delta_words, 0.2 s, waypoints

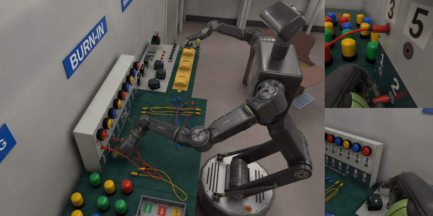R 171 795 1388, -25 83 -50, -95 -31 -2, 72, tips 15 -12 123, 16 105 124, 6 44 75, -10 40 66, -21 39 60. L -234 995 773, -68 73 11, 18 1 98, 1, tips 17 -35 106, 19 -56 108, 7 -45 63, -10 -43 56, -22 -42 51. Base. Camera 1030, 0 67 74, 100 -1 0

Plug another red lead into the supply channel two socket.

R right 0 close 1t500500500i500500500m500500500r500500500l500500500 L left 4 up 9 away 5 tipaway 0 open 1t505474482i506524481m500500500r501501501l500500500 B500500500
